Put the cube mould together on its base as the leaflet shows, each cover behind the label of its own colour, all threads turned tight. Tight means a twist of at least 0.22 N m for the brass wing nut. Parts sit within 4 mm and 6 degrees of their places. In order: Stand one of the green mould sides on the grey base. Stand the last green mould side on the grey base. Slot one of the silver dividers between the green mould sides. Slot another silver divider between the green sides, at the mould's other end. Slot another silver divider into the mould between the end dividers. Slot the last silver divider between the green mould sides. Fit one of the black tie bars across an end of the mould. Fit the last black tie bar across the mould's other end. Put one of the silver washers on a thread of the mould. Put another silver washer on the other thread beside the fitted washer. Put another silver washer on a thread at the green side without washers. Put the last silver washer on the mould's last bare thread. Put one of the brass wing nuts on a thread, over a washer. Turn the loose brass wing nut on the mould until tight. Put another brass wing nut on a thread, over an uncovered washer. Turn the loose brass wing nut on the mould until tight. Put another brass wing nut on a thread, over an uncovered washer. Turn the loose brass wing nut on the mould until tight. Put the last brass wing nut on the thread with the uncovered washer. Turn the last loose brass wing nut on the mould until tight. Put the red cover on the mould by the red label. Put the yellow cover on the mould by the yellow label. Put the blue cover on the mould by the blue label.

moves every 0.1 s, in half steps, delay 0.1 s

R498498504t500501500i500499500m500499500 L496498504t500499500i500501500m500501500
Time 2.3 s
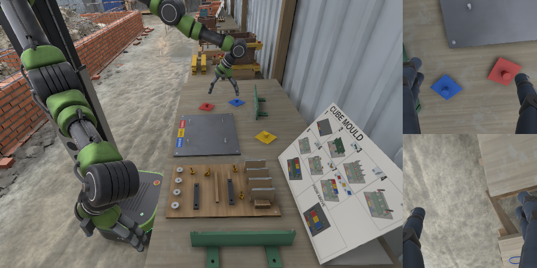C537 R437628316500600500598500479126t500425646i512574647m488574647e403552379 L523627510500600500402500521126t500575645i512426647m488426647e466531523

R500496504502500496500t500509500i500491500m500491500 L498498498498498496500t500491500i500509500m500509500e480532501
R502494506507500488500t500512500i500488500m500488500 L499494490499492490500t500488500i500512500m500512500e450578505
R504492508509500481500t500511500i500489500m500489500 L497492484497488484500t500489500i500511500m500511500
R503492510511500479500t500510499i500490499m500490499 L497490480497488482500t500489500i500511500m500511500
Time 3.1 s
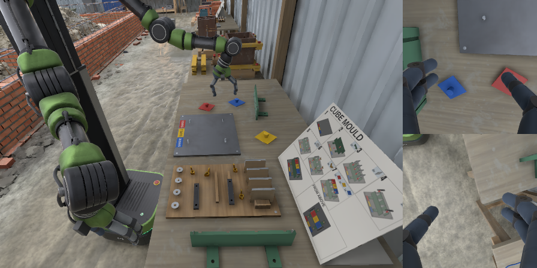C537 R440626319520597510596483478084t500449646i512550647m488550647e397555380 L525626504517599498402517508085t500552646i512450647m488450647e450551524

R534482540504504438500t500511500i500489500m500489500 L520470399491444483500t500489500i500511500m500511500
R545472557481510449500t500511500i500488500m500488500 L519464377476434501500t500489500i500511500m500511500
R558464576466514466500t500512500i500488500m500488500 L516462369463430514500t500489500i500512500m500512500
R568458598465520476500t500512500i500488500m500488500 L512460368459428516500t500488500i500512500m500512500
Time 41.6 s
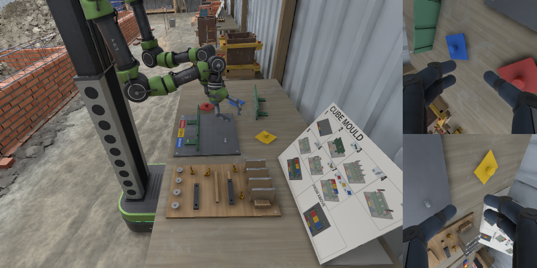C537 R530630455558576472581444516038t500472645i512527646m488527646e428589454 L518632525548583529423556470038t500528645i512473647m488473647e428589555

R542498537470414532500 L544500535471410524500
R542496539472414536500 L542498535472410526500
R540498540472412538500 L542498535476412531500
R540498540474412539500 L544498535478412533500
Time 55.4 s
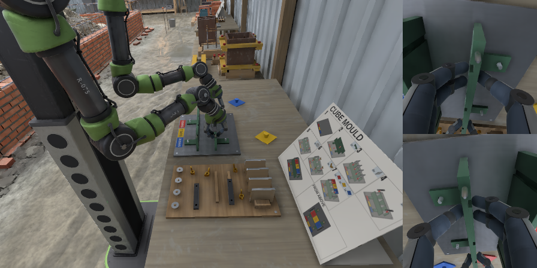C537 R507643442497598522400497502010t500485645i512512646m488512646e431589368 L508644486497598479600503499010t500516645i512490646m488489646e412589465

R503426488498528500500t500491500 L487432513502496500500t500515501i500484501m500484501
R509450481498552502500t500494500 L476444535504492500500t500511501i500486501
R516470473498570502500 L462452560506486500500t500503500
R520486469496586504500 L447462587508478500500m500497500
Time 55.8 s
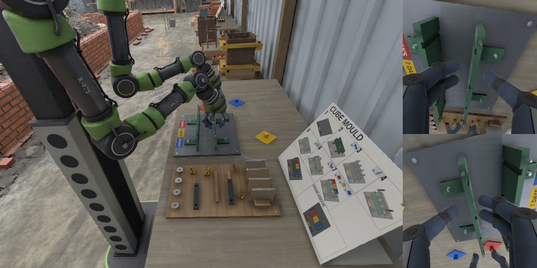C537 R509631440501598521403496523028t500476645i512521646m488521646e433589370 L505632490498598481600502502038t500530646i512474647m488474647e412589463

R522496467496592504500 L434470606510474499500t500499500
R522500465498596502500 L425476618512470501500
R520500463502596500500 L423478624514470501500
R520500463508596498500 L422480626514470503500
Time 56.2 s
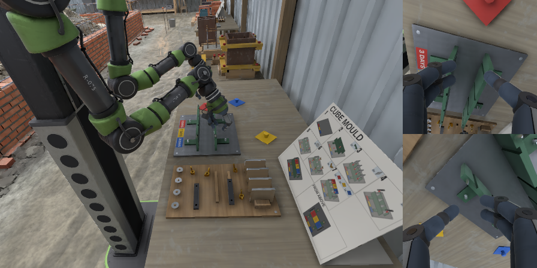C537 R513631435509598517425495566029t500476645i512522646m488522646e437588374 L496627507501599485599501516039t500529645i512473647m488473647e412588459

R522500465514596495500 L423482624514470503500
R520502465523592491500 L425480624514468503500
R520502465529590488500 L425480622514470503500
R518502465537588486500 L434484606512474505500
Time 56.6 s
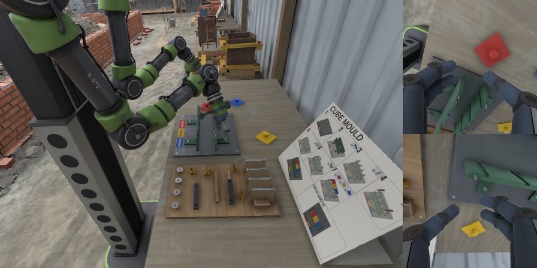C537 R517631428524596517482487597029t500476645i512522646m488522646e440588375 L481623532502600494593500537039t500529645i512473647m488472647e419589458

R518500463541586486500 L445486585510480505500
R518500463543586488500 L467492550506486502500
R518500463543586492500 L483494523504494502500
R520502463542588496500
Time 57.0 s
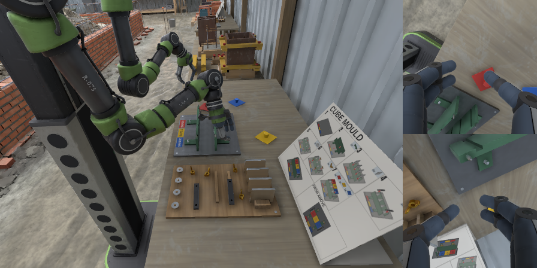C537 R522631422542588523531463587029t500476645i512522646m488522646e437589371 L472622546501600499588500548039t500529645i512473647m488472647e423590462

R520502465538582500500
R514500475526558502500
hold
hold
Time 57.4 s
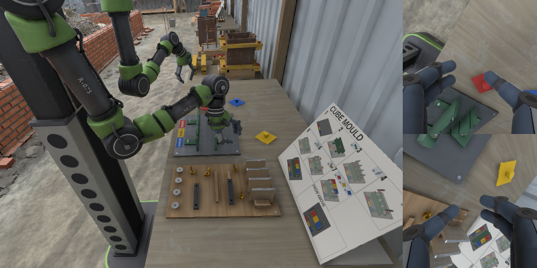C537 R525632417551584519564448556029t500476645i512522646m488522646e437589369 L472621547500600500588500548039t500529645i512473647m488472647e423590462

hold
hold
R507500486512530503500
R517500475524562507500
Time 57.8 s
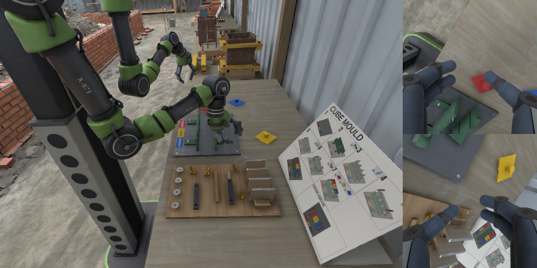C537 R525632417552584519565447555029t500476645i512522646m488522646e437589369 L472621547500600500588500548039t500529645i512473647m488472647e423590462

R524500465531584514500
R524500463533588518500
R524500465531588522500
R524500465529588526500
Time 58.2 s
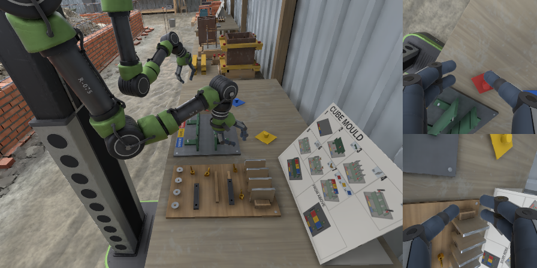C537 R530632411551585509585448506029t500476645i512522646m488522646e441588368 L472621547500600500588500548039t500529645i512473647m488472647e423590462

R524500465524588529500 L498498498
R526500465522588533500
R526500465518588537500
R526500465514588537500
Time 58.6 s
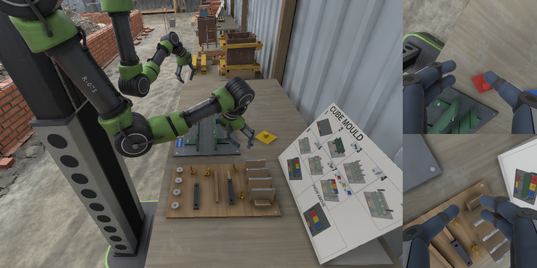C537 R534633405536593498582468452029t500476645i512522646m488522646e449586369 L472621546500600500588500548039t500529645i512473647m488472647e423590462

R526500467510588537500
R524502467508590533500
R524502465506592526500
R522504465503592516500
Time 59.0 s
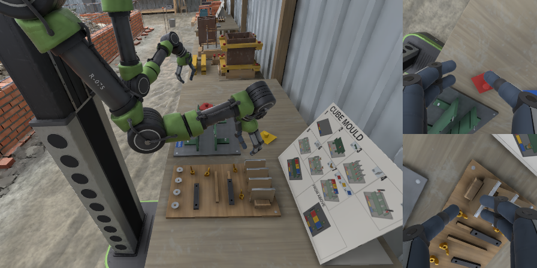C537 R539633399510599491548487413029t500476645i512522646m488522646e458583368 L472621546500600500588500548039t500529645i512473647m488472647e423590462

R520506467502582508500
R514508475500568502500
R507506484500542498500
R502504492500520498500
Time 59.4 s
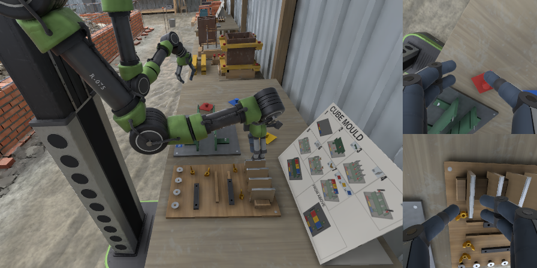C537 R542634394500599489507489401029t500476645i512522646m488522646e458583367 L472621546500600500588500548039t500529645i512473647m488472647e423590462

hold
hold
hold
R500514498t500503500i500497500m500497500
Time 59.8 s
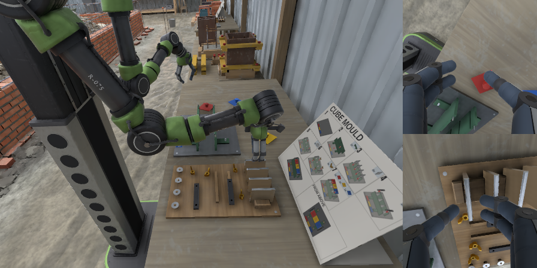C537 R542635393500599490498490401029t500476645i512522646m488522646e457584366 L472621546500600500588500548039t500529645i512473647m488472647e423590462

R500530498t500504500i500496500m500496500
R500538498500500498500
R500532498t500504500i500496500m500496500
R498520498t500504500i500496500m500496500
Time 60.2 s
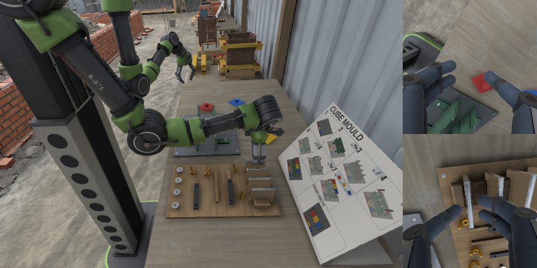C537 R543641393500599489498490401021t500480645i512518646m488518646e457584366 L472621546500600500588500548039t500529645i512473647m488472647e423590462

Rt500504500
Rt500504500i500496500m500496500
Rt500504500i500496500m500496500
Rt500504500
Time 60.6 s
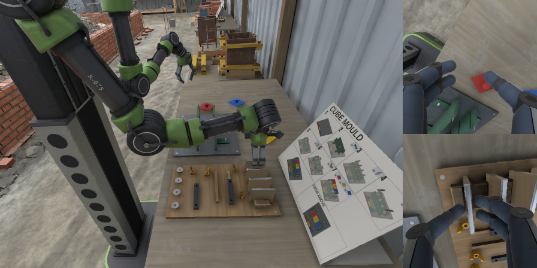C537 R543642393500599490498490401012t500485645i512514646m488514646e457584366 L472621546500600500588500548039t500529645i512473647m488472647e423590462

Rt500504500i500496500m500496500
Rt500504500i500496500m500496500
R498496500t500504500i500496500m500496500
R498488500t500499500i500501500m500501500
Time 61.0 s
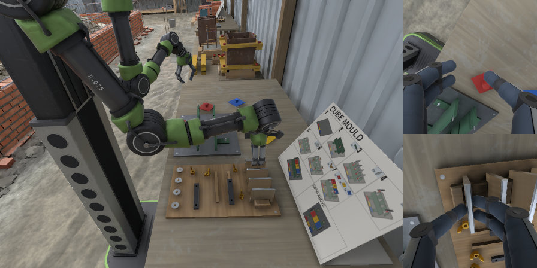C537 R543642393500599490498490401006t500488646i512511647m488511647e457584366 L472621546500600500588500548039t500529645i512473647m488472647e423590462

R498478498t500511495i500492497m500492497
R498460498t500522488i500483492m500483492
R498446498t500530481i500476487m500476487
R498432500t500522486i500481490m500481490
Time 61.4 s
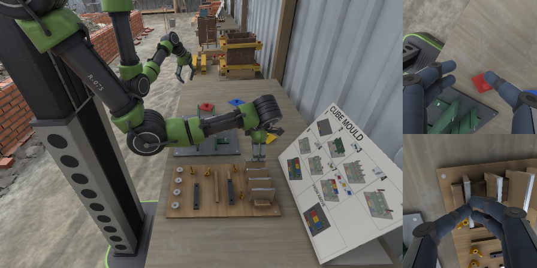C537 R543637393501599490498490401000t500498641i512504644m488504644e457584366 L472621546500600500588500548039t500529645i512473647m488472647e423590462

R498432500t500518489i500484492m500484492
R498450500t500491507i500504504m500504504
Rt500492507i500503504m500503504
Rt500494506i500501503m500501503
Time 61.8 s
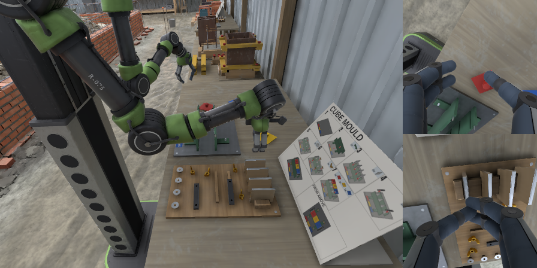C537 R543627393501599490498490401000t500499641i512504645m488504645e458584366 L472621546500600500588500548039t500529645i512473647m488472647e423590462

Rt500505497i500493497m500493497
Rt500519488i500482491m500482491
Rt500512494i500489495m500489495
Rt500506497i500493497m500493497
R498502498t500502500i500497499m500497499
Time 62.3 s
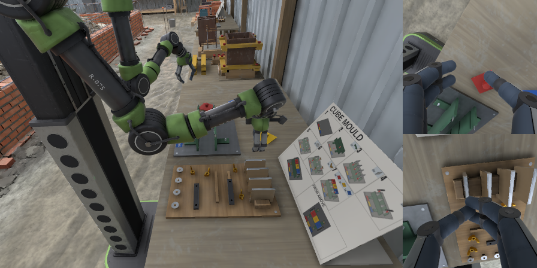C537 R543627393500599490498490401000t500499643i512502646m488502646e458583366 L472621546500600500588500548039t500529645i512473647m488472647e423590462

R498518498t500496501i500503500m500503500
R498534496t500485502i500514501m500514501
R496542496t500478502i500519501m500519501
R498538498i500518501m500518501
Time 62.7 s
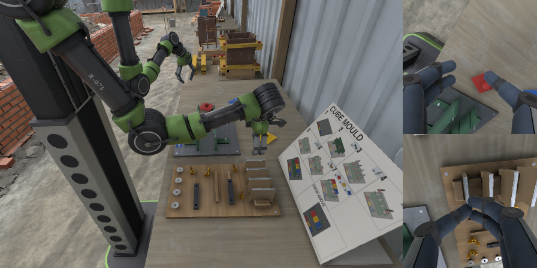C537 R543632393500599489498489401009t500487645i512512647m488512647e458584366 L472621546500600500588500548039t500529645i512473647m488472647e423590462

R498524500i500511500m500511500
R498510500t500496500
hold
Ri500499500m500499500
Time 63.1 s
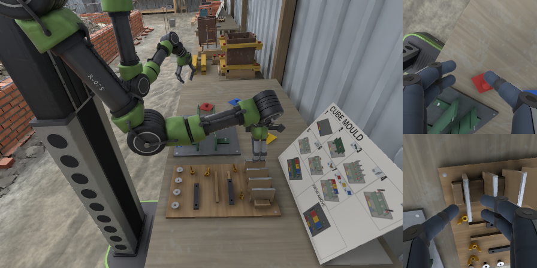C537 R543635393500599489498490401030t500476646i512523647m488523647e457584366 L472621546500600500588500548039t500529645i512473647m488472647e423590462

Rt500501500i500499500m500499500
R498502498t500505500i500495500m500495500
R498518498i500495500m500495500
R498532498500500502500t500505500i500495500m500495500
R498536500t500505500i500495500m500495500
R498530500t500505500i500495500m500495500
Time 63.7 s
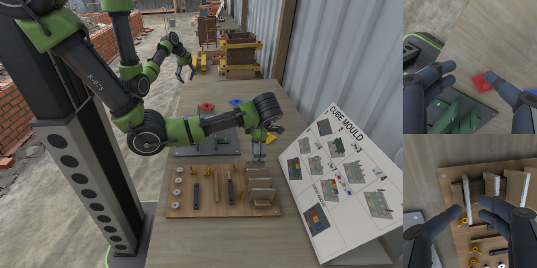C537 R543638393500599489498489401021t500480645i512518647m488518647e457584366 L472621546500600500588500548039t500529645i512473647m488472647e423590462

Rt500505500i500495500m500495500
R498506498t500505500i500495500m500495500
Rt500505500i500495500m500495500
Rt500505500i500495500m500495500
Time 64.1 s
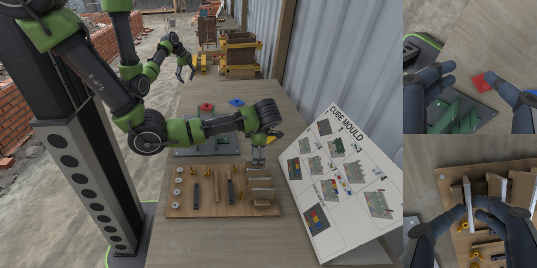C537 R543642393499599489498489401008t500487646i512512647m488512647e458584366 L472621546500600500588500548039t500529645i512473647m488472647e423590462

Rt500503500i500495500m500495500
Rt500507497i500495498m500495498
Rt500518490i500486493m500486493
R498498500t500529482i500478488m500478488
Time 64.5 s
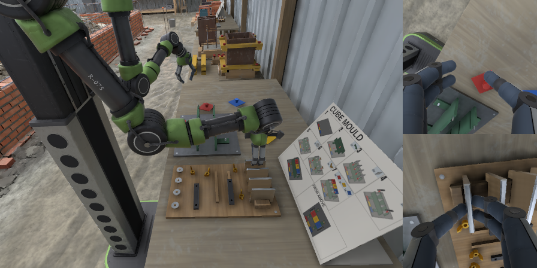C537 R543642393499599489498489401003t500489645i512510647m488510647e458584366 L472621546500600500588500548039t500529645i512473647m488472647e423590462

R498488500t500530481i500476487m500476487
R498476500i500476487m500476487
R498456500
R498440500
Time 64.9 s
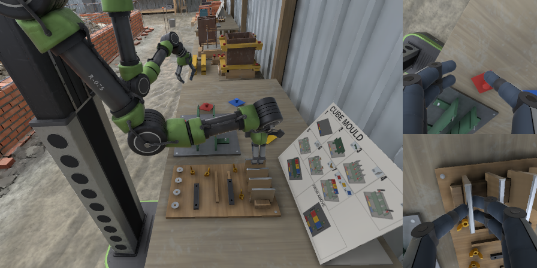C537 R543639393499599489498489401001t500491644i512509646m488509646e458584366 L472621546500600500588500548039t500529645i512473647m488472647e423590462

R498428500
R498428498
R498450498
hold
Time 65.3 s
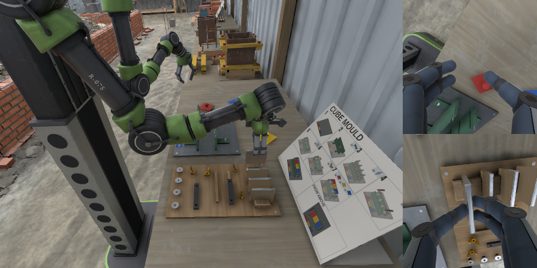C537 R543628393500599489498489401001t500491644i512509646m488509646e458583366 L472621546500600500588500548039t500529645i512473647m488472647e423590462

hold
hold
R482494533
R468490570498500500500
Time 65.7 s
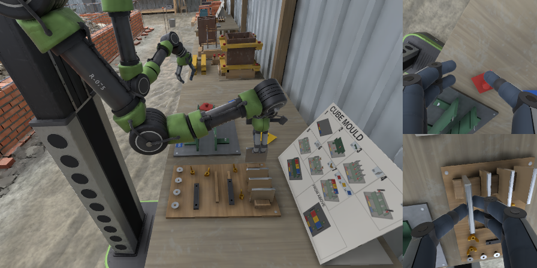C537 R543627393499599489498489401001t500491644i512509646m488509646e459583366 L472621546500600500588500548039t500529645i512473647m488472647e423590462

R452486607
R445484625
R440484633
R438484635
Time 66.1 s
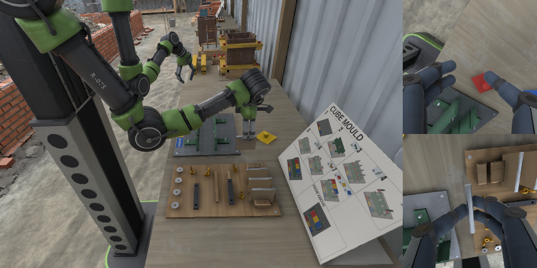C537 R533625415500599488498488401001t500491644i512509646m488509646e454584373 L472621547500600500588500548039t500529645i512473647m488472647e423590462

R438484633
R440484633500500500500
R440484633t500528483m500475486
R438482635
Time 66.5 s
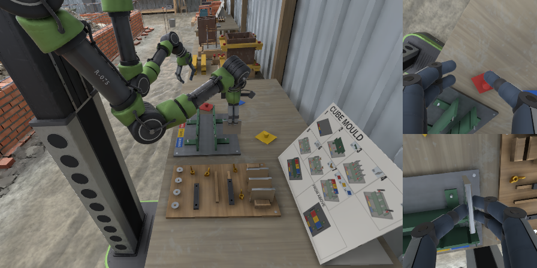C537 R523623439499599487498487401001t500491644i512509646m488509646e453583381 L472621546500600500588500548039t500529645i512473647m488472647e423590462

R438482633500500500500
R438482633
R440484633
R440484633
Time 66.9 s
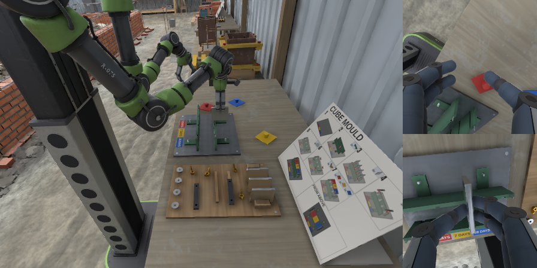C537 R513620461499599487498487401001t500491644i512509646m488509646e453581389 L472621547500600500588500548039t500529645i512473647m488472647e423590462

R440484633
R440488627500500500500
R447496609
R459506586
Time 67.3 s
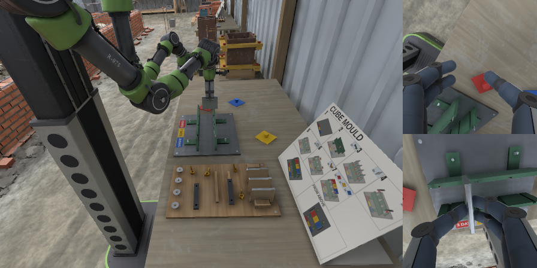C537 R502619487499599486498486401001t500491644i512509646m488509646e454573406 L472621547500600500588500548039t500529645i512473647m488472647e423590462

R473518552
R484524527
R494518508
Rt500527483i500475486
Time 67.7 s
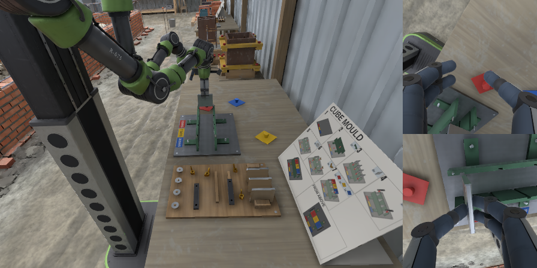C537 R498622494499599486498486401001t500491644i512509646m488509646e454570410 L472621547500600500588500548039t500529645i512473647m488472647e423590462

hold
hold
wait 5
R498500498
R498508498498498498500
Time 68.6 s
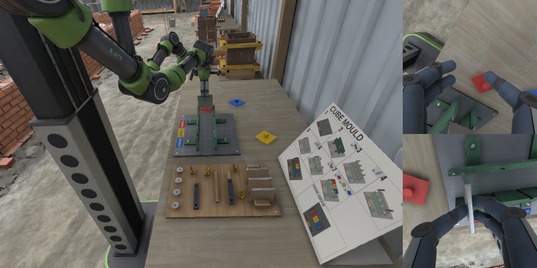C537 R498623494499599487498487401001t500491644i512509646m488509646e454570410 L472621547500600500588500548039t500529645i512473647m488472647e423590462

R498518498
R498528498
R498544498
R498558498
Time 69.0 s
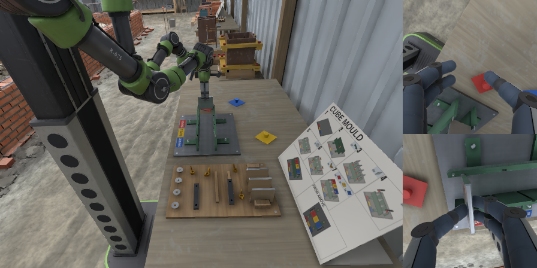C537 R498626494500599486498486401001t500491644i512509646m488509646e454570410 L472621547500600500588500548039t500529645i512473647m488472647e423590462

R498564496
R498560496
R498548496
R498534496
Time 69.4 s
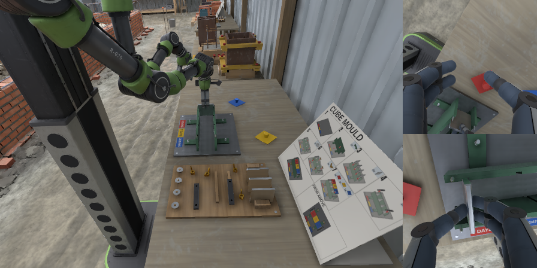C537 R498639494500599486499486401001t500491644i512509646m488509646e454569411 L472621547500600500588500548039t500529645i512473647m488472647e423590462

R498518496
hold
hold
hold
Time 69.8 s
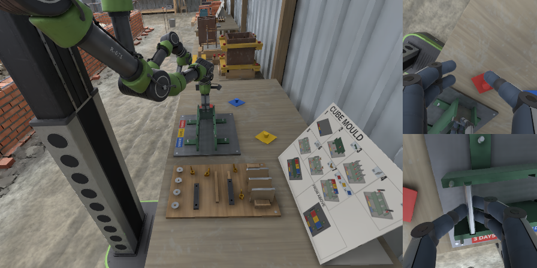C537 R498642494500599486498486401001t500491644i512509646m488509646e454569411 L472621547500600500588500548039t500529645i512473647m488472647e423590462

hold
Rt500514493i500487494m500487494
Rt500499500i500499500m500499500
R496498498t500499500i500501500m500501500
R496494498t500498500i500503500m500503500
R498474498t500497500i500504500m500504500
R498454494t500492500i500509500m500509500
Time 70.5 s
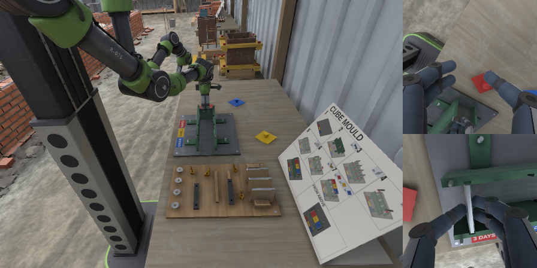C537 R498641494500599486499486401008t500487645i512512646m488512646e454569411 L472621547500600500588500548039t500529645i512473647m488472647e423590462

R503448484t500488500i500511500m500511500
R508460468t500491500
R519476443
R531486418
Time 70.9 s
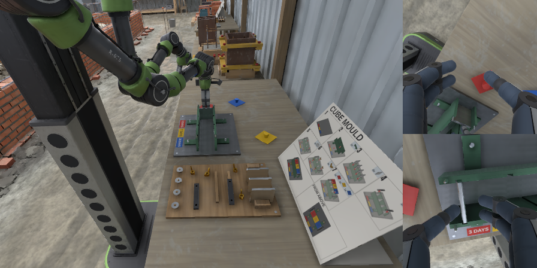C537 R500634489500599486498486401028t500476645i512522647m488522646e453572407 L472621547500600500588500548039t500529645i512473647m488472647e423590462

R541494390502500500500t500500501
R545496374
R548498365
R548498365
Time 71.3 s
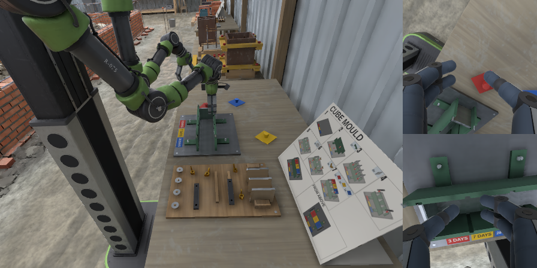C537 R507633472500599487498487401029t500476646i512523647m488523646e452578396 L472621546500600500588500548039t500529645i512473647m488472647e423590462

R550500365500500500500
R550500367
R550500365
R550498365500500500500
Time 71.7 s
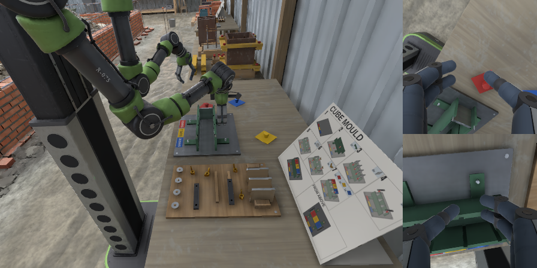C537 R518633445500599488498488401029t500476646i512523647m488523646e450584381 L472621547500600500588500548039t500529645i512473647m488472647e423590462

R550498365
R548498365
R548500365500500500500
R548500365
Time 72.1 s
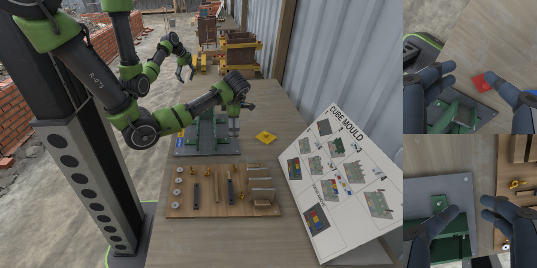C537 R527633421500599489499489401029t500476646i512523647m488523646e449586372 L472621546500600500588500548039t500529645i512473647m488472647e423590462

R550500365
R550500365
R550504367
R545504374500500500500
